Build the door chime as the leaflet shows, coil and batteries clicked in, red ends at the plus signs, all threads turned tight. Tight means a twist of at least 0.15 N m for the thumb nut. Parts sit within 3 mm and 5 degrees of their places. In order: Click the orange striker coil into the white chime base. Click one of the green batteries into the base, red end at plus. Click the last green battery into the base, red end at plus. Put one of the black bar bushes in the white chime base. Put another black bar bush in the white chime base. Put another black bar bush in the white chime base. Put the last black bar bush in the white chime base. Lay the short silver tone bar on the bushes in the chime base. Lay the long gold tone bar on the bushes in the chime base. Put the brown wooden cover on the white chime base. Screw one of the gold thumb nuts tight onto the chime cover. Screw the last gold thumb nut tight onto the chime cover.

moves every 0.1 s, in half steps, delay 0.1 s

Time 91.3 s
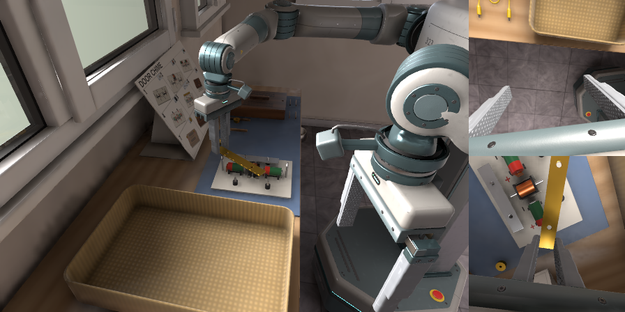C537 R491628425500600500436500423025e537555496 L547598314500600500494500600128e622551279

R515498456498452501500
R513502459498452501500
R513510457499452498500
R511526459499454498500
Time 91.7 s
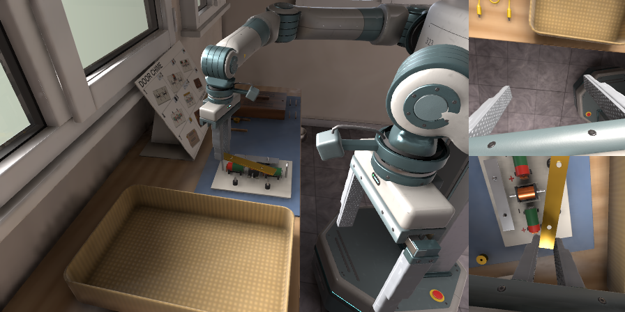C537 R493629417500600500462500408025e538556490 L548598314500600500494500600128e622551279

R512540461500458500500
R509546474500470500500
R506542486498482501500
R503526497
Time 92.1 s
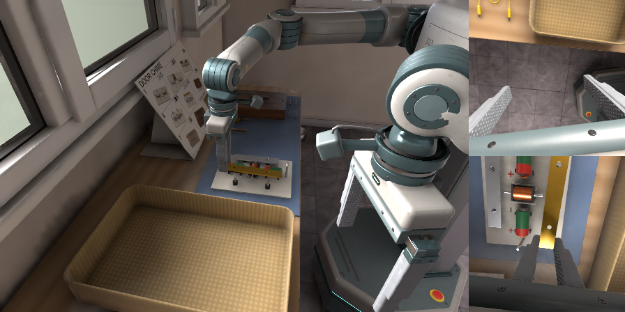C537 R494636412500600500480500402025e538560484 L547598314500600500494500600128e622551279

hold
R502502501500498500500
hold
hold
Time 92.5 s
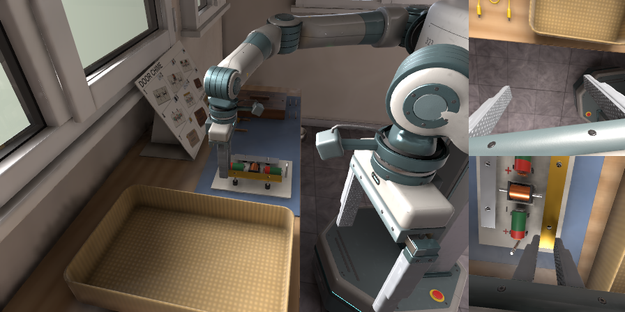C537 R494637411500600500482500402025e538561484 L547598314500600500494500600128e622551279

hold
R504500501
R504506501500500500500
R504512501
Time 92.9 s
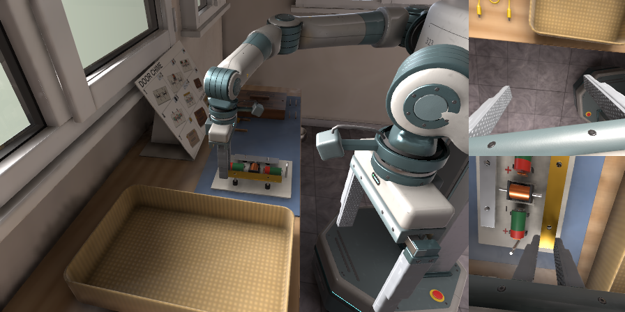C537 R494638411500600500482500402025e539562484 L547598314500600500494500600128e622551279

R504516501
R502522501
R502526501
R503520503
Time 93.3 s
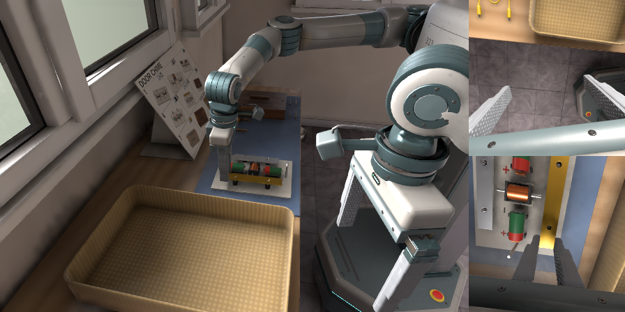C537 R494642411500600500482500402025e539564484 L547598314500600500494500600128e622551279

R503510503
hold
hold
hold
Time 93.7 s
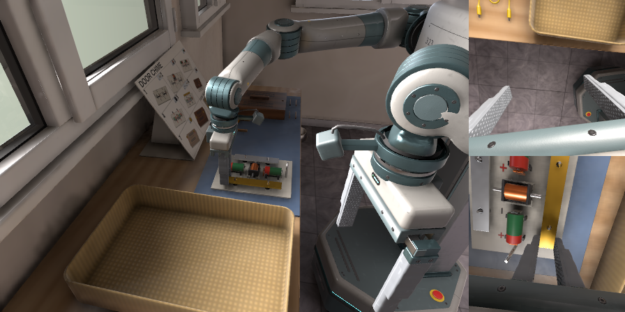C537 R494643411499600500482500402025e539565484 L547598314500600500494500600128e622551279

R502498501500500500512
hold
hold
hold
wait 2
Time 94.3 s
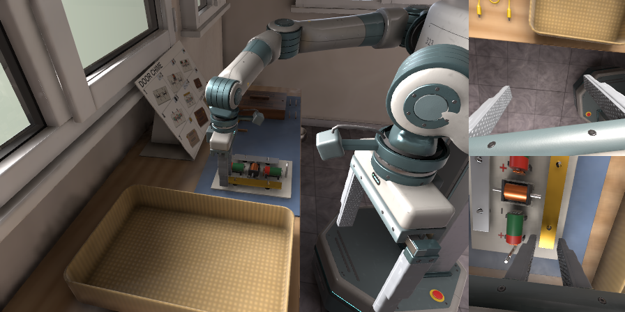C537 R494643411500600500482500402037e539565484 L547598314500600500494500600128e622551279

R502486501
R502470501
R501440502
R502414508
R509402531
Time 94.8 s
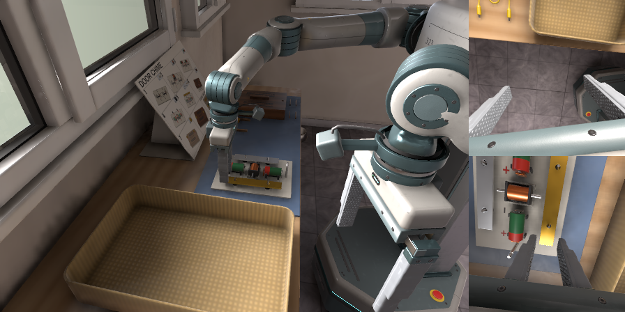C537 R494634411499600500482500402037e539561484 L547598314500600500494500600128e622551279

R519406559500500500490
R527436594
R534468619
R538494635
